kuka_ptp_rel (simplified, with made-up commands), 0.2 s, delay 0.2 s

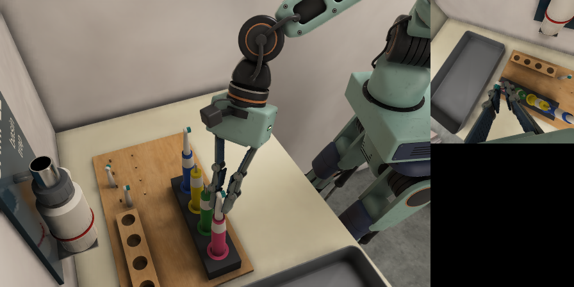R joints -67 30 -53 107 -123 -46 -72, 506 305 211, 23 37 -90, 83 -56 -1, 12. Torso joints 398. Base. Camera 557 667 721, -7 -70 -71, -99 10 0

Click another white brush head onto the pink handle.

PTP_REL {A1 0.50, A2 0.48, A3 0.68, A4 0.36, A5 0.87, A6 0.62, A7 -0.87}
GRIP(29.5)
